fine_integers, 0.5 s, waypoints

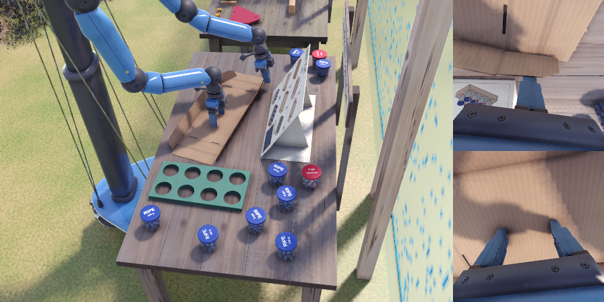R 426 -29 15, 0 0 -100, 29 96 0, 74. L 634 196 48, 18 -5 -98, 29 96 0, 0. Base. Camera 683 -1499 1304, -11 70 -71, 99 9 -7
42597,-2906,1482,4596,31057,1,7444,63389,19609,4756,4266,29271,-421,0,0,0,0

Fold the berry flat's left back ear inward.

42258,-2989,486,4539,31142,-20,7558,55618,21501,3111,4396,30302,-171,21,6,2,-1
